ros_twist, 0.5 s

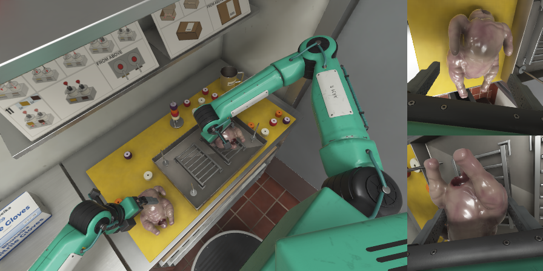R 485 -292 117, -3 -41 -91, 6 91 -41, 97. L 461 124 120, -5 -41 -91, -12 -90 41, 110. Base. Camera 212 73 856, 38 -36 -86, -69 -72 0

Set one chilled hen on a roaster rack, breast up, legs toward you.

right_twist: {linear: {x: 0.001, y: -0.009, z: -0.044}, angular: {x: -0.02, y: -0.01, z: 0.02}}
right_gripper: {position: 0.070}
left_twist: {linear: {x: 0.000, y: 0.000, z: 0.000}, angular: {x: 0.00, y: 0.00, z: 0.00}}
left_gripper: {position: 0.110}
cmd_vel: {linear: {x: 0.000, y: 0.000}, angular: {z: 0.000}}
